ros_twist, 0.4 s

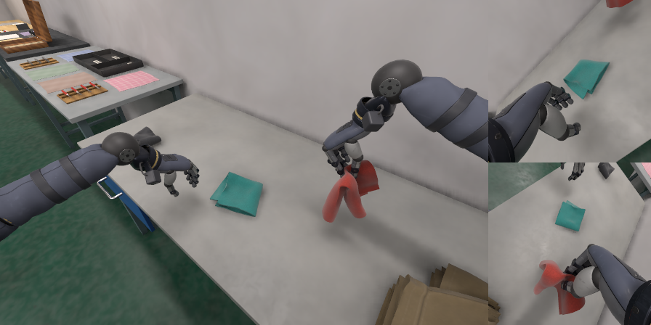R 502 -246 1022, -23 -34 -91, 52 75 -41, 5, tips 13 28 125, 20 48 125, 3 48 126, -13 47 122, -28 49 110. L 556 178 908, 0 -1 -100, -67 74 -1, 42, tips 15 -18 124, 21 -75 126, 4 -75 126, -13 -76 122, -27 -78 109. Base. Head 0 42. Camera 134 -1 1387, 74 0 -67, 0 -100 0

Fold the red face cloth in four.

right_twist: {linear: {x: 0.001, y: 0.002, z: 0.000}, angular: {x: 0.00, y: 0.00, z: 0.00}}
right_gripper: {position: 0.000}
right_thumb: {thumb_x: 0.000, thumb_y: 0.000, thumb_z: 0.000}
right_index: {index_x: 0.000, index_y: 0.000, index_z: 0.000}
right_middle: {middle_x: 0.000, middle_y: 0.000, middle_z: 0.000}
right_ring: {ring_x: 0.000, ring_y: 0.000, ring_z: 0.000}
right_little: {little_x: 0.000, little_y: 0.000, little_z: 0.000}
left_twist: {linear: {x: -0.002, y: 0.004, z: 0.000}, angular: {x: 0.00, y: 0.00, z: 0.00}}
left_gripper: {position: 0.042}
left_thumb: {thumb_x: 0.000, thumb_y: 0.000, thumb_z: 0.000}
left_index: {index_x: 0.000, index_y: 0.000, index_z: 0.000}
left_middle: {middle_x: 0.000, middle_y: 0.000, middle_z: 0.000}
left_ring: {ring_x: 0.000, ring_y: 0.000, ring_z: 0.000}
left_little: {little_x: 0.000, little_y: 0.000, little_z: 0.000}
cmd_vel: {linear: {x: 0.034, y: 0.003}, angular: {z: 0.445}}
head: {pan: 0.00, tilt: 0.00}
